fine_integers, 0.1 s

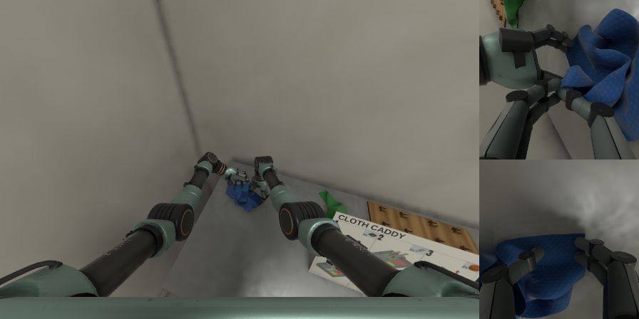R 551 -92 818, -14 6 -99, -67 -74 5, 42, tips 0 -30 145, 12 30 147, -12 29 147. L 591 -30 895, 0 -73 -68, -22 66 -72, 0, tips 0 6 146, 12 -5 146, -12 -4 147. Base. Head 0 49. Camera 132 1 1595, 66 0 -75, 0 -100 0
55056,-9215,81822,-29233,11245,2404,4202,0,-2957,14495,1151,2974,14669,-1152,2937,14692,59074,-2978,89548,3073,-27875,12208,0,0,648,14570,1151,-495,14630,-1152,-433,14742,0,0,0,2,8487

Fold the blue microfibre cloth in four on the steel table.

54891,-9294,81485,-29292,11327,2469,3487,0,-2557,14595,1151,2474,14669,-1151,2337,14692,59121,-2998,89523,3078,-27874,12196,0,0,-1570,13318,1152,1063,13857,-1152,1392,13787,0,2,2,-4,8491
